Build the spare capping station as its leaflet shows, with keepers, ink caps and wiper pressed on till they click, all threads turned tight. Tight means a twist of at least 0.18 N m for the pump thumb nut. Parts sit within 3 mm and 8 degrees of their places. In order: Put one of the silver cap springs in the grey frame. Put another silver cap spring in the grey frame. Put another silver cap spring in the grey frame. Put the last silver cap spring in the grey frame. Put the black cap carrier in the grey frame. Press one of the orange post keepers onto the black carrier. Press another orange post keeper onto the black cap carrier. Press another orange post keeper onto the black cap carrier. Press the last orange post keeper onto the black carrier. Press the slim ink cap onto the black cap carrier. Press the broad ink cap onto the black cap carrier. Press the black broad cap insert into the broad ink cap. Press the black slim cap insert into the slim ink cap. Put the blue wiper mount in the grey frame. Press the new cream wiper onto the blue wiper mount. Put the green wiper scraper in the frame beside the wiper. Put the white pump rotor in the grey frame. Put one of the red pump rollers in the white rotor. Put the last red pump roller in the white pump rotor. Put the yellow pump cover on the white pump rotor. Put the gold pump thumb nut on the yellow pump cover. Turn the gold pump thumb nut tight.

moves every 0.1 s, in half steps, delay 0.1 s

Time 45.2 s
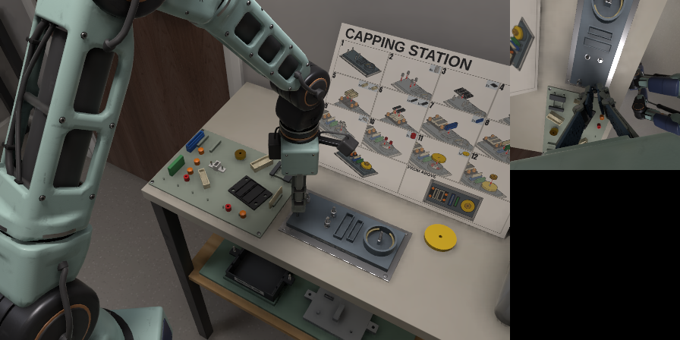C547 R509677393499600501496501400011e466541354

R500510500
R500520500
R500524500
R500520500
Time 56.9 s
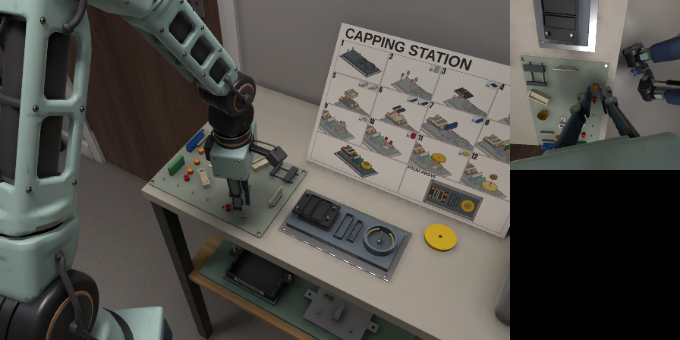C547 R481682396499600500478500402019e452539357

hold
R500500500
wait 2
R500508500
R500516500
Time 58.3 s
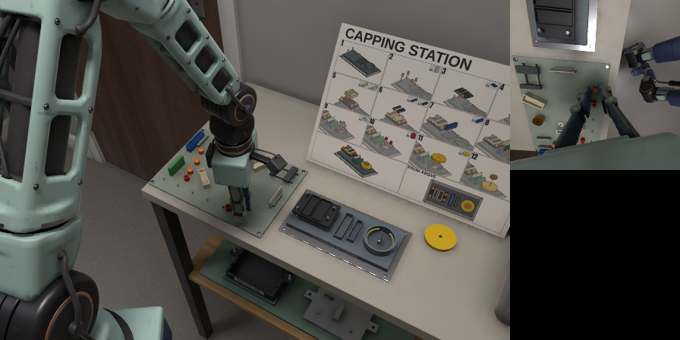C547 R481687396499600501479500402019e454541360

hold
hold
hold
hold
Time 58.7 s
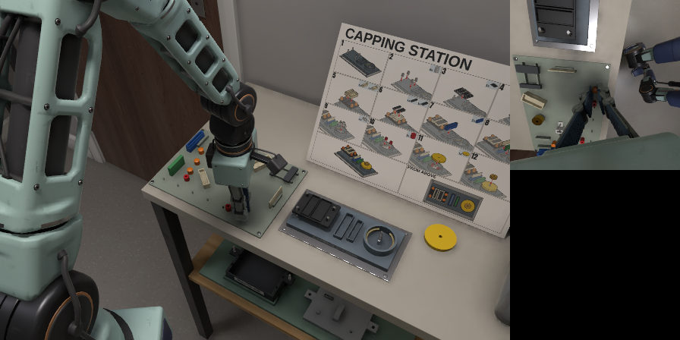C547 R481687396499600501479500402012e454541360

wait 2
R500482500
R506460500500498500500
R526444497500492500500
R552442494500486500500
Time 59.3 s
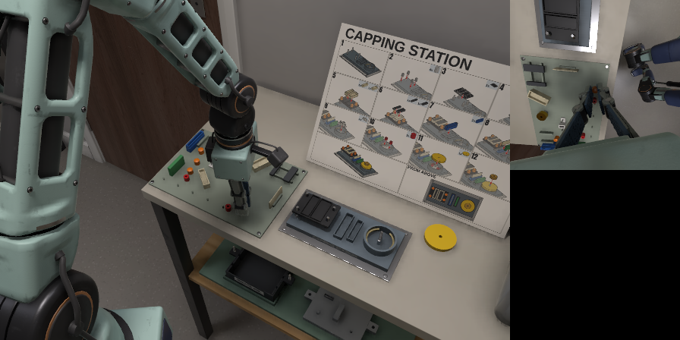C547 R484679396500600501482501402012e453537355

R579460491500480500500
R600480490500476500500
R607494488500476500500
R605500488500478500500
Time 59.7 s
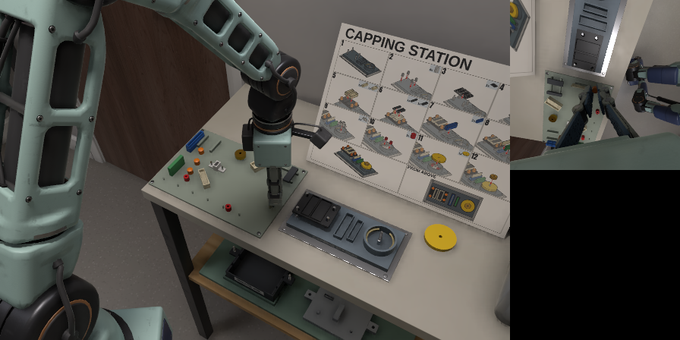C547 R504673394499600501499501400012e462538352

R598500490501480498500
R585500492501482498500
R571500493501488498500
R552502494501492498500
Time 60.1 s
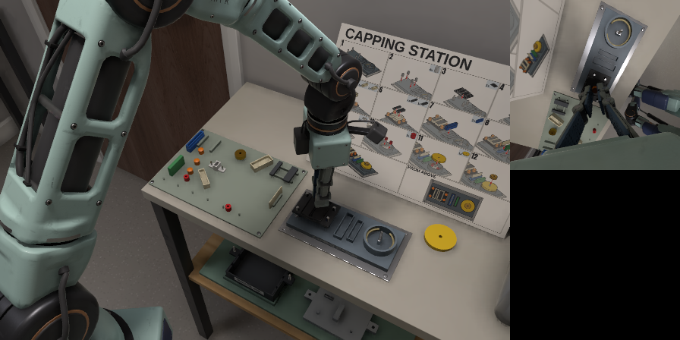C547 R523673392499600501512501401012e473544352

R528508497
R508512500
R500512500
R498508499
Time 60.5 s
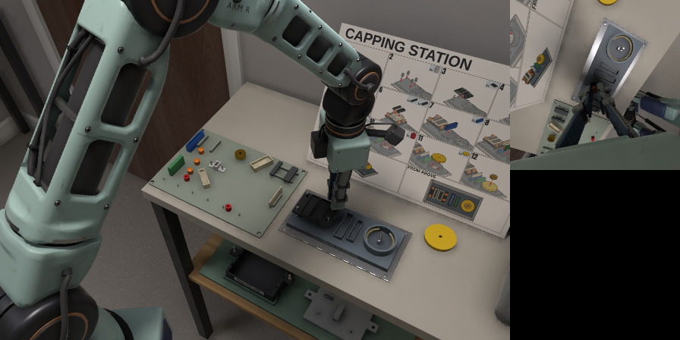C547 R527675392499600501514501401012e475546352

R500504500
R499502502
hold
hold
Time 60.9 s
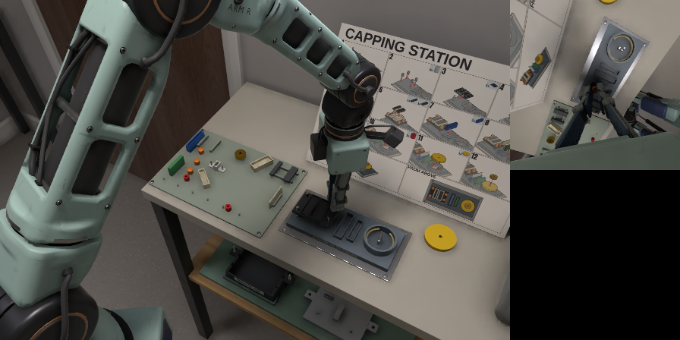C547 R526676392500600501513501401012e475546353

hold
R500504500
R500506500
R500508500
R500506500
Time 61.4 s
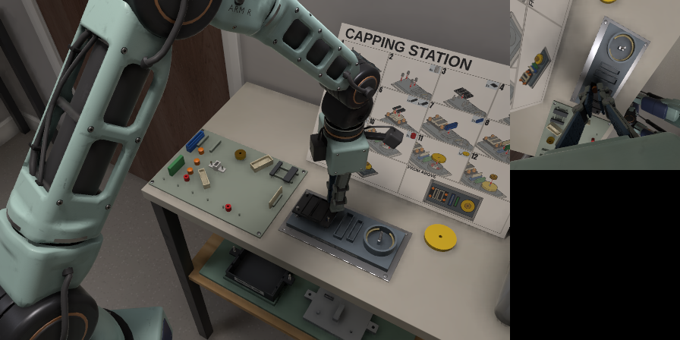C547 R526677392500600501513501401012e476546353

R500504500
hold
hold
R500506500
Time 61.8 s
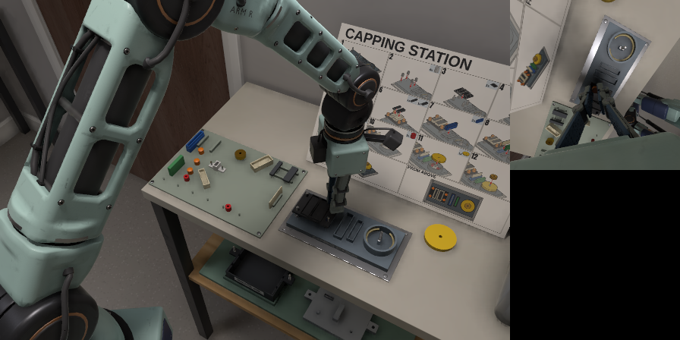C547 R526677392499600501513501401012e476547353

R500512500
R500514500
R500516500
R499520502
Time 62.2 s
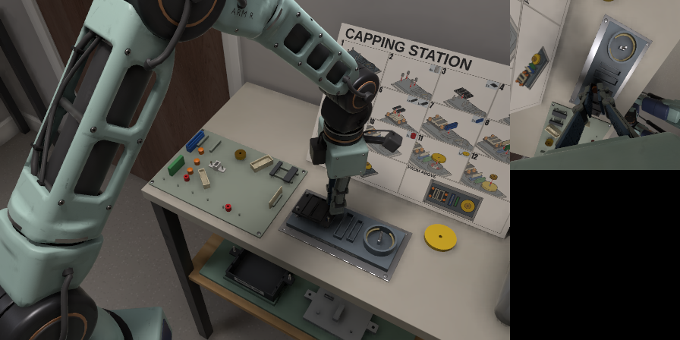C547 R526679392500600501514501401012e476547354

R499522502
R499522502
hold
R499512502
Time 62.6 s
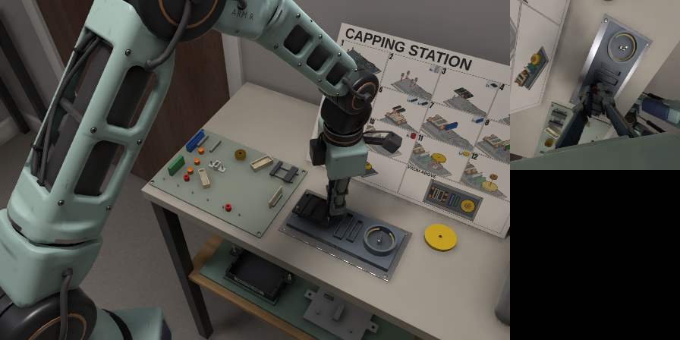C547 R526679392500600501514501401012e476548354

R499504502
R499498502
R499494502
hold
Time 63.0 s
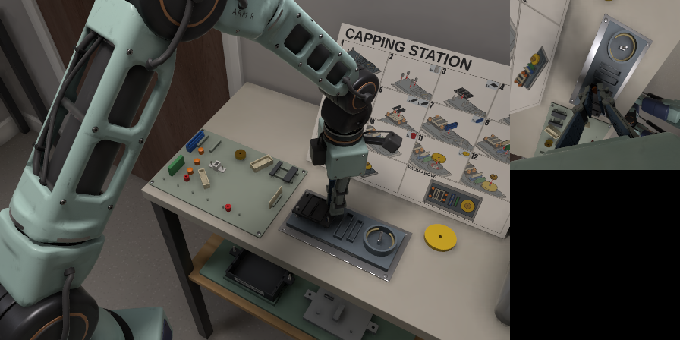C547 R526679392500600501513501401012e476547354

hold
R500494500500500500510
R500494500500500500505
R500494500
hold
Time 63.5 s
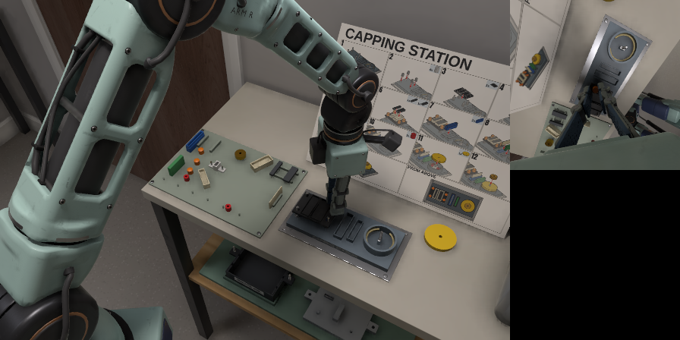C547 R526678392500600501514501401017e476547354

hold
hold
hold
R495488505500498500500
R483474510500496500500
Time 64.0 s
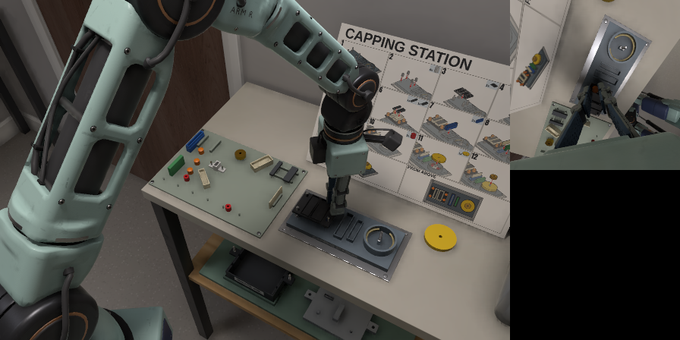C547 R526677392500600501514501401017e475546353

R458476526500490500500
R432486541500484500503
R417494552498480499500
R410498554500478500500
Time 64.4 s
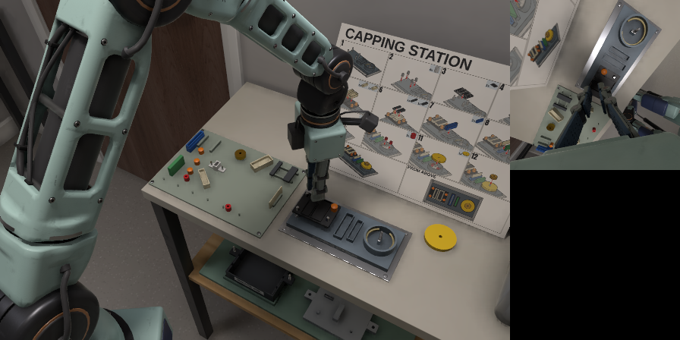C547 R513673400500600501525501403020e467543355

R408500555499474502500
R410500554499472502500
R407500557500472500500
R408500555500472500500
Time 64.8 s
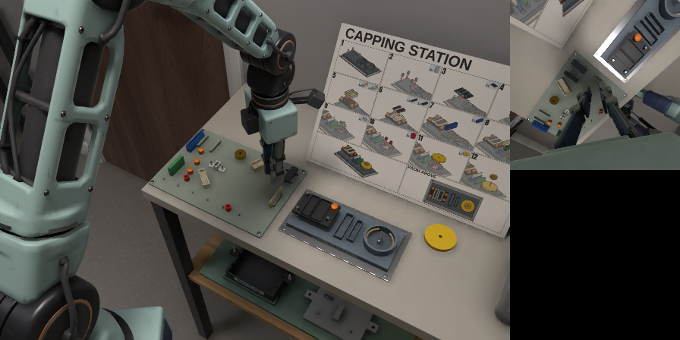C547 R492673412500600500544501410020e459542359

R408500555500470500500e475504516
R407500557499470502500e476506518
R410500556501472502500
R410502554502474501500
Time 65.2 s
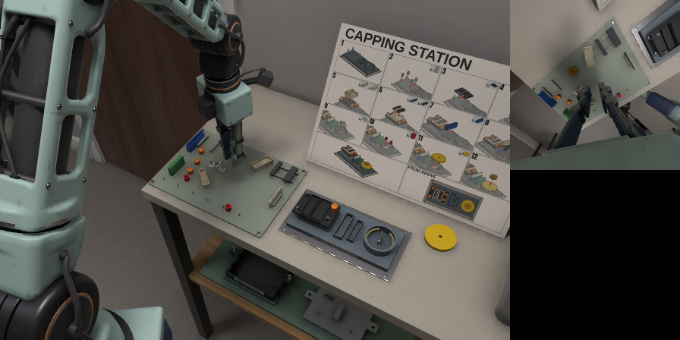C547 R472673424499600500563501422020e452543363

R418508550500478500500
R430516543500484500500
R452526532502488501500
R470532519502492501500
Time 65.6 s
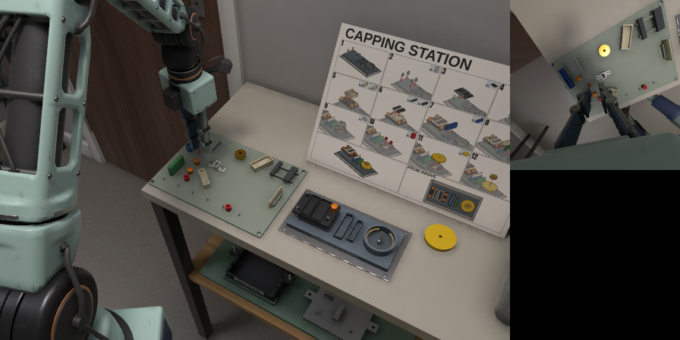C547 R457677433500600500573500431020e446547369

R487530509
R495522503499498502500
R500514500
R500508500
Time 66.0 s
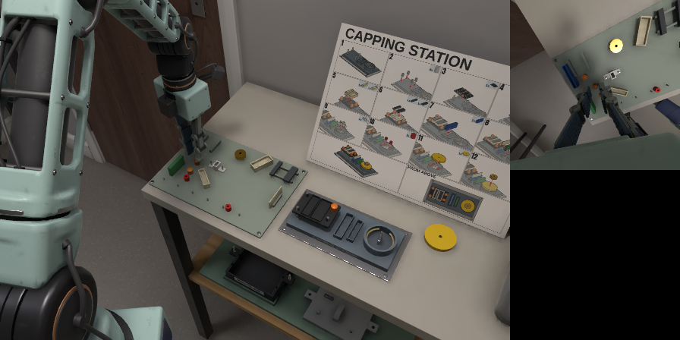C547 R455682435499600500574501433020e447550373

hold
hold
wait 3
R500510500
R500518500
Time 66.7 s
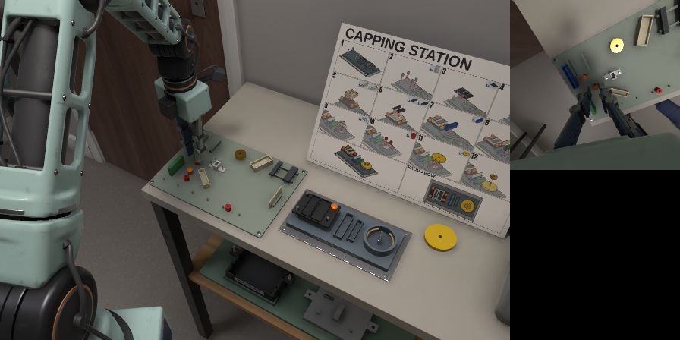C547 R455682435499600500574501433020e447551373

R500518500
R501512498
R500508500
R500506500
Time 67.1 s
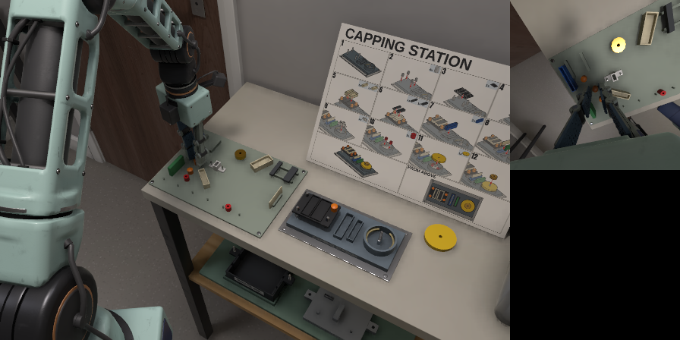C547 R455686434499600500574501433020e447552374

R500504500
hold
hold
R500500500500500500487
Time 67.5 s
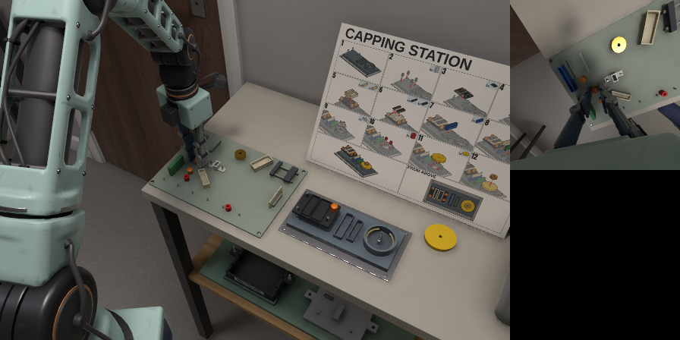C547 R455687434499600500574501433020e447553375

hold
hold
hold
hold
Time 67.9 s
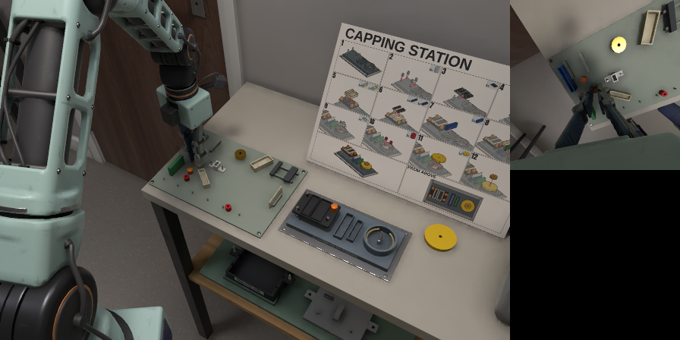C547 R455687434499600500574501433012e447553375

R500500500500500500495
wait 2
R500484500
R502464499
R510444492
R524438482500500500500
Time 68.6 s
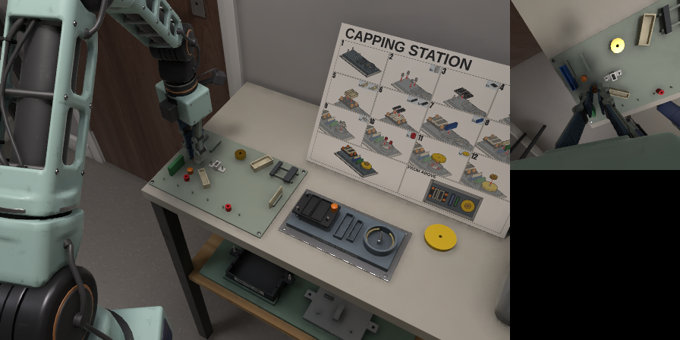C547 R455681434499600500574501433012e447548371

R547450465
R570474449
R581490441
R581498441
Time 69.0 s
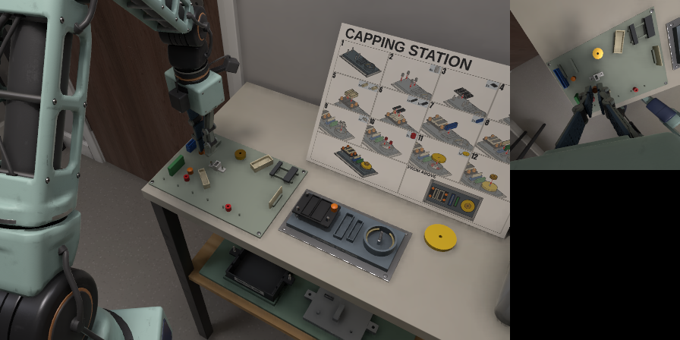C547 R467672426499600501574502433012e452542362

R583500440
R584500438
R584500438
R581500439
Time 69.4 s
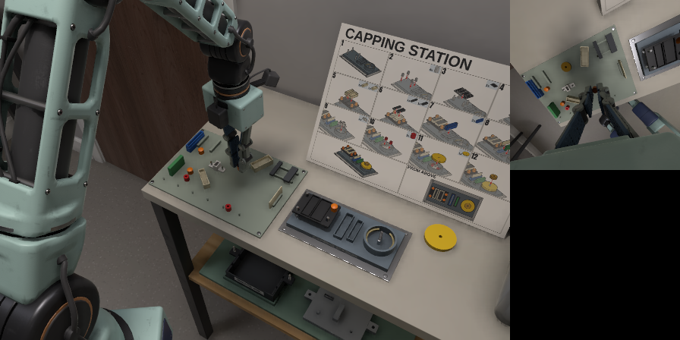C547 R485672413499600501574502433012e460540355

R583500440
R583500440
R583500440
R578500443
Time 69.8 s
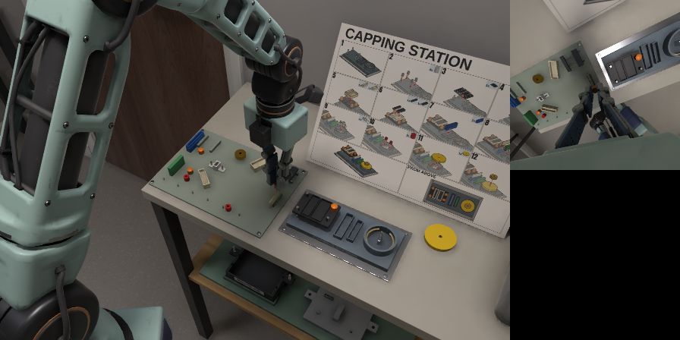C547 R504672400499600501574502433012e468540349

R573500447
R565502454
R550504462
R536506475
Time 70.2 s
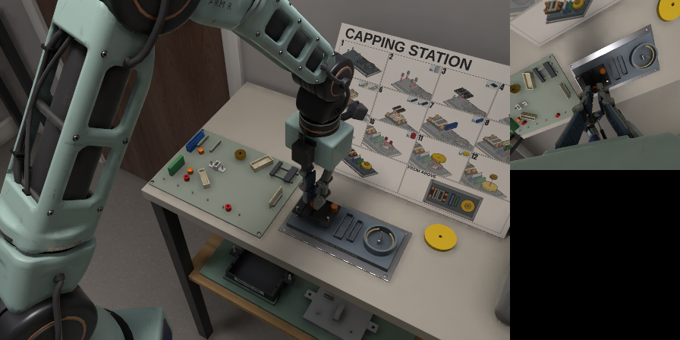C547 R519672389498600501574502433012e474541345

R520512487
R505516495
R500512500
R500506500
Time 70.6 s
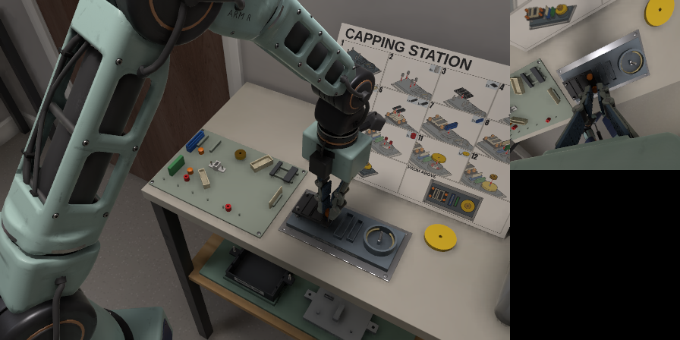C547 R523675386499600500574501433012e477542345

R500504500
hold
hold
hold
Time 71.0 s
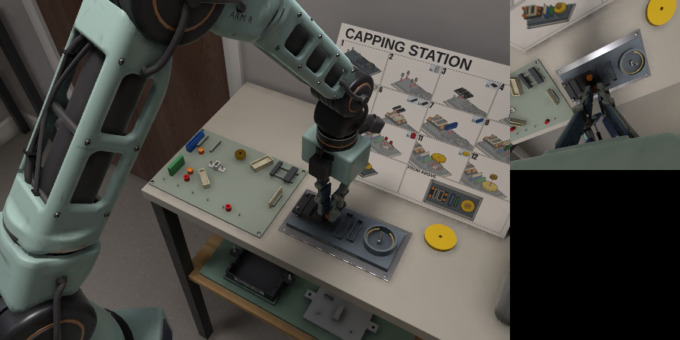C547 R523676386499600500574501433012e477543346

hold
R500502500
R498504501
R498506501
R500504500
R502504499
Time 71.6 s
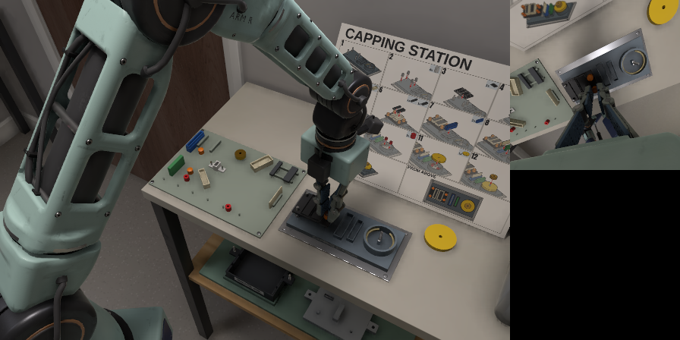C547 R522677386499600500574501433012e477543346

R502504501
R500504500
hold
hold
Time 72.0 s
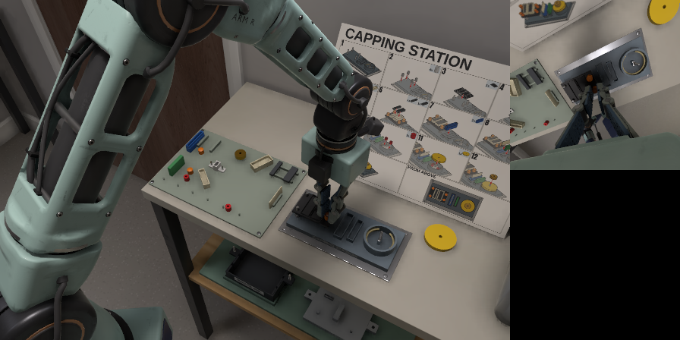C547 R523677386499600500574501433012e477543346

hold
R500504500
R500510500
R500514500
R500514500
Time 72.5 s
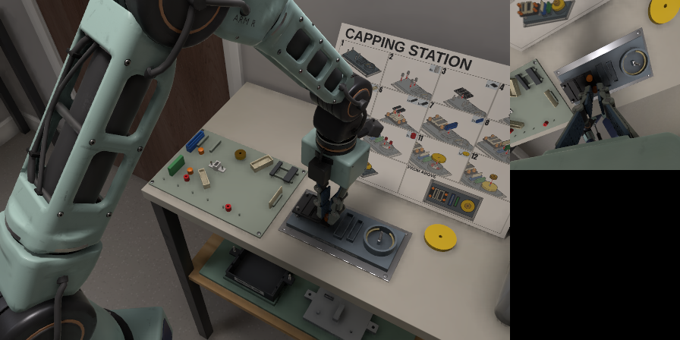C547 R523678386499600500574501433012e478544347

R500520500
R500522500
hold
hold
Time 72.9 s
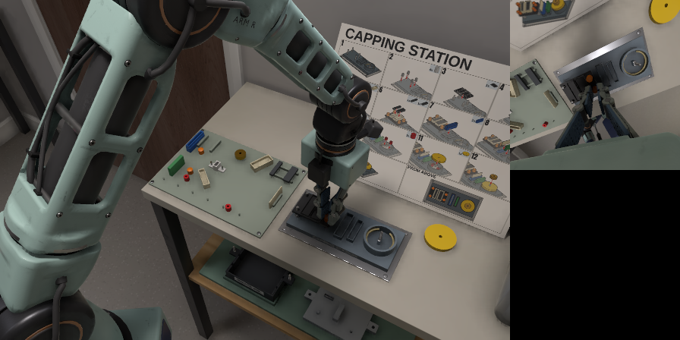C547 R523679386499600501574501433012e478544347

R500514500
R500506500e505502495
R500500500
R500496500
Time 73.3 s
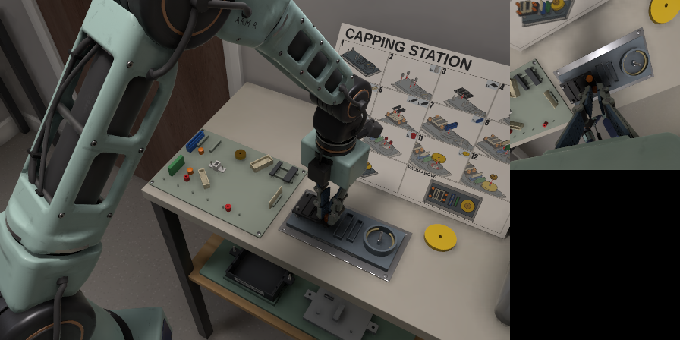C547 R523679386499600500574501433012e478544346

hold
R500494500
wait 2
R500494500500500500510
R500494500500500500506
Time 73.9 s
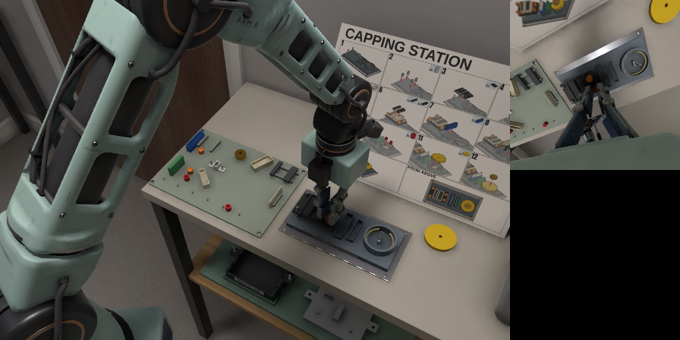C547 R523678386499600500574501433012e478544346

hold
hold
hold
hold
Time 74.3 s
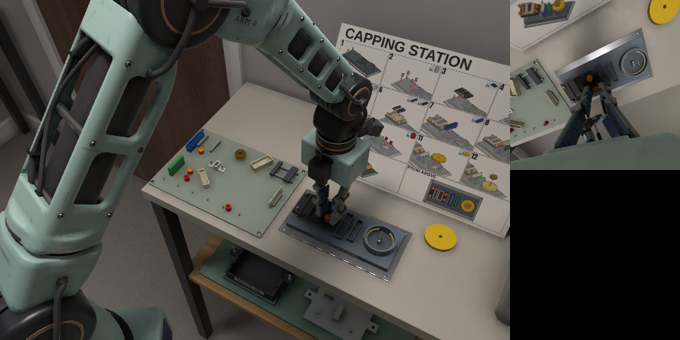C547 R523678386499600500574501433018e478544346

R495490505500502500500
R487478511500506500500
R467478528500516500500
R448488546500526500500
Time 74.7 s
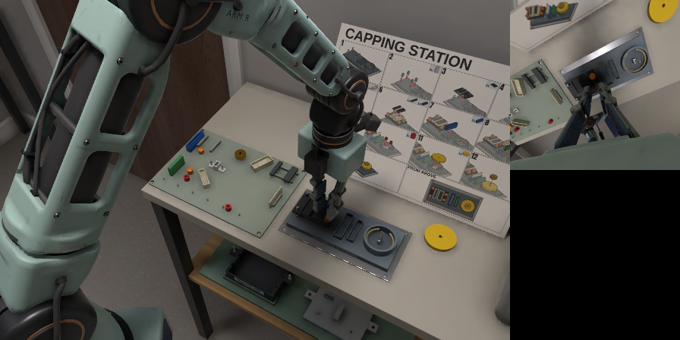C547 R519674389499600501570501429018e475542346

R433494560500534500500
R427498563500540500500
R424500564500544500500
R424500566500548500500
